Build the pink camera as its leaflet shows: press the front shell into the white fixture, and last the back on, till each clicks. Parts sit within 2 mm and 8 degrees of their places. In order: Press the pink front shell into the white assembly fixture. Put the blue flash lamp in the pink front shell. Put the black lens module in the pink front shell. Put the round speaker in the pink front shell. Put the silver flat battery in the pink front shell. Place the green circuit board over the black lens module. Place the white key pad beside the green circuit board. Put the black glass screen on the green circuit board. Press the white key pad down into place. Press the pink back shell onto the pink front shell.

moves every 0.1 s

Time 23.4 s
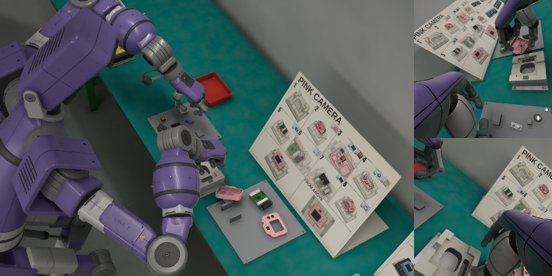C549 R500837511504600500587497548024t515519624i515574626m506543571r490540563e475814427 L487834557500600500407500537009t518470606i518436608m506457574r490460566e411781619

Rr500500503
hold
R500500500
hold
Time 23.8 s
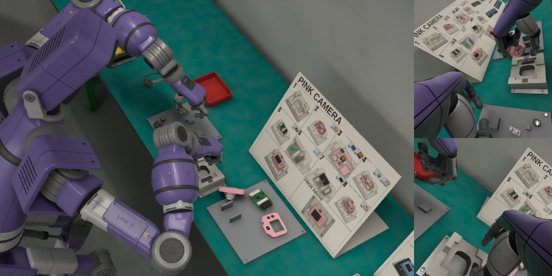C549 R498838514504600500587497549026t515518625i515575626m506544574r490540566e476816430 L487834556500600500407500536009t518470606i518436608m506457574r490460566e412781618

R502500499499498501500t500506500i500495500
R506499497498494503500t500511500i500489500
R509497495497490506500t500513500i500487500
R511497494496489507500t500503499i500496499
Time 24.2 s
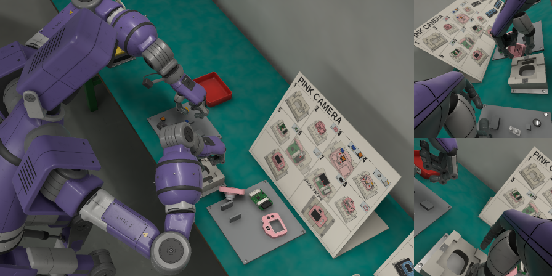C549 R500838513499600498583502555013t515527625i515566626m506544574r490540566e476814429 L487834556500600500407500537009t518470606i518436608m506457574r490460566e412781618

R511498495495488506500t500507498i501492498m500500499r500500499
R511498495495488506500t500502500i500497500m500500501r500499500
R511498495495488506500
R511498495495488506500t500501501m500500501r500500501
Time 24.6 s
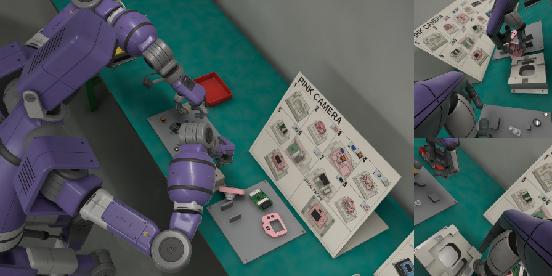C549 R504837510492599491573512567006t515531624i516561625m506543574r490540566e477812429 L487834556500600500407500537009t518470606i518436608m506457574r490460566e412781618

R511498495495488505500t500502499i500496499r500501500
R510498495494489505500t500502500i500499500
R510498496493489505500
R510498496493488504500i500502500
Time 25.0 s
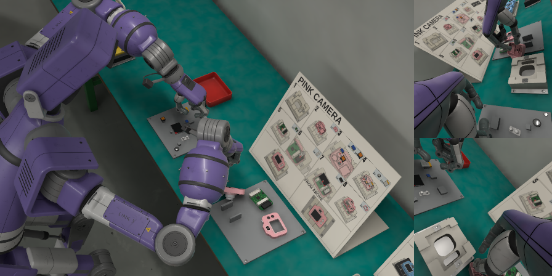C549 R508836508486597481560523577003t515533624i516559625m506543575r490541566e480811433 L487834556500600500407500537009t518470606i518436608m506457574r490460566e412781618

R511498495494488504500i500501500
R510498495494489504500
R510498496493489504500
R510498496492488503500
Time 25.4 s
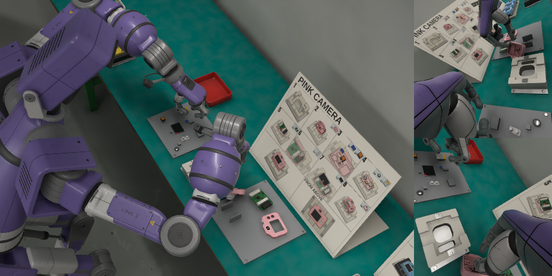C549 R513835505485593468542536584004t515533624i516561625m506544575r490541566e482809439 L487834556500600500407500537009t518470606i518436608m506457574r490460566e412781618

R510498495493488503500
R510498495493489502500
R509499495492488502500
R509498496492488502500e506487511
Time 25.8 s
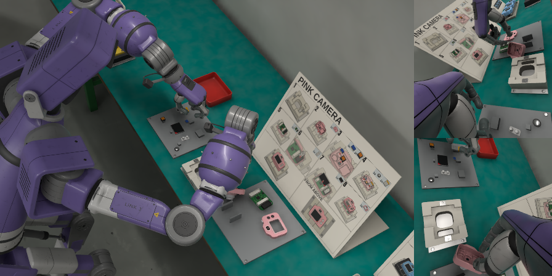C549 R517834502488589455525546585004t515533624i516561625m506544575r490541566e485807444 L487834556500600500407500537009t518470606i518436608m506457574r490460566e412781618

R508498497494490502500e505485508
Re502491503
R501500499499499500500
hold
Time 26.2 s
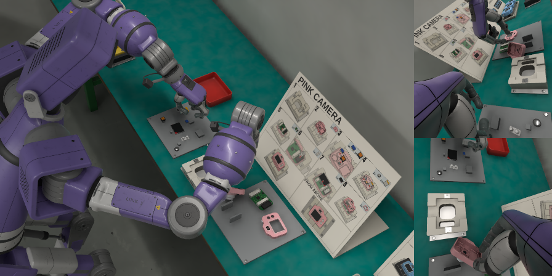C549 R519833501490586450516551584004t515533624i516561625m506544575r490541566e486803446 L487834556500600500407500537009t518470606i518436608m506457574r490460566e412781618

hold
R496505502493500501500e503496508
R492510504487499502500e505492514
R492513503484499502500e505490516
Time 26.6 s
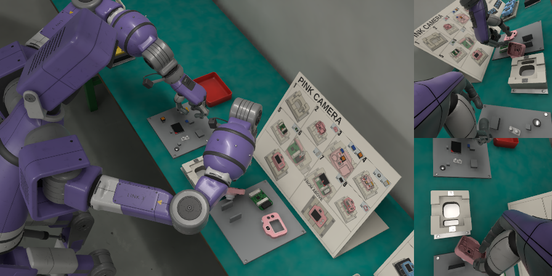C549 R517836502489579439515562577004t515533624i516561625m506544575r490541566e487802449 L487834556500600500407500537009t518470606i518436608m506457574r490460566e412781618

R494515499484500503500e504490515
R496515496485500503500e504492516
R497515494486499503500e503494514
R498513493490499501500e501496505
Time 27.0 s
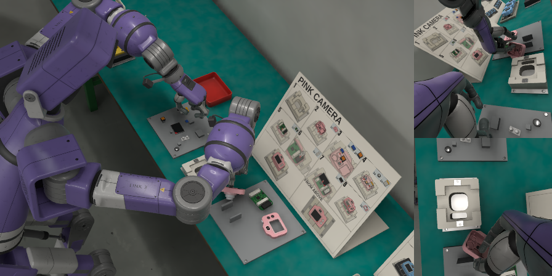C549 R516842499487563424511578562004t515533624i516561625m506544575r490541566e489798455 L487834556500600500407500537009t518470606i518436608m506457574r490460566e412781618

R498511493e500497497
R499507495
hold
R500501500
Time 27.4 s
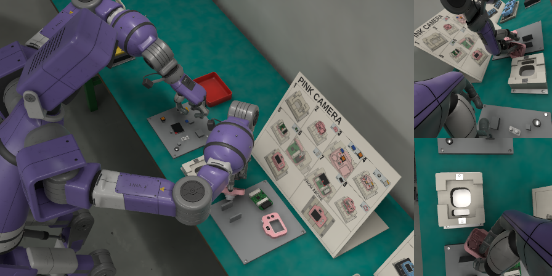C549 R515844498487562423512578561003t515533624i516559625m506544575r490541566e489798455 L487834556500600500407500537009t518470606i518436608m506457574r490460566e412781618

Rt500503500i500499500
Rt499505500i500497501
Ri500497501
Rt500505500i501496500
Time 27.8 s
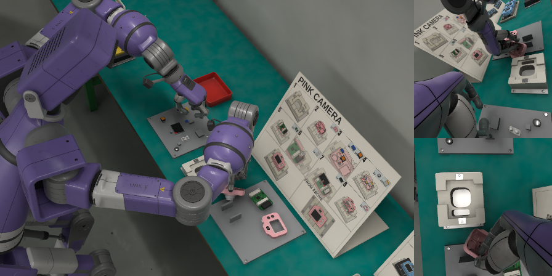C549 R515844498487562423512578561000t515537625i516556626m506544575r490541566e489798455 L487834556500600500407500537009t518470606i518436608m506457574r490460566e412781618

Rt500505500i501494500
Rt501504499i501495499m500500499
Rt501507497i501491497m500500497r500500497
Rt501508496
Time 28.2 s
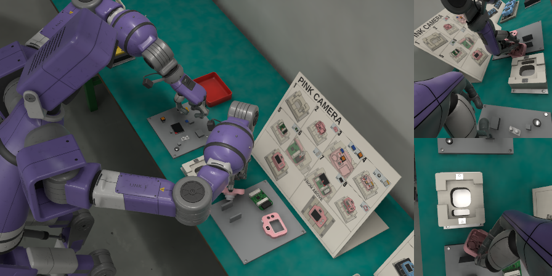C549 R515844498487562423512578561000t515540624i517553625m506544573r490541564e489798455 L487834556500600500407500537009t518470606i518436608m506457574r490460566e412781618

Rt501510497i501491497m500500497r500500497
Rm500500497r500500497
R500499500m500500497
R500495500503500500500t501509497m500500497r500500497
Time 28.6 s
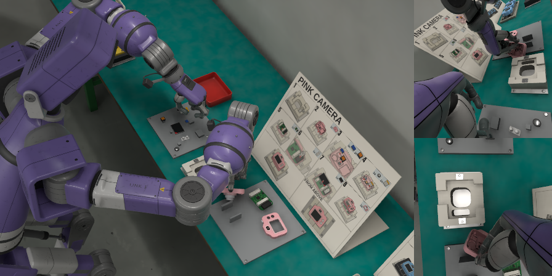C549 R515844498487562423512578561000t515540624i516553626m506544569r490541561e489798454 L487834556500600500407500537009t518470606i518436608m506457574r490460566e412781618

R500491499507500499500e498493488
R500488498511500498500m500500497r500501497e497488482
R500488498514500498500e494490475
R500488499516500498500m500500497r500501498e493496474
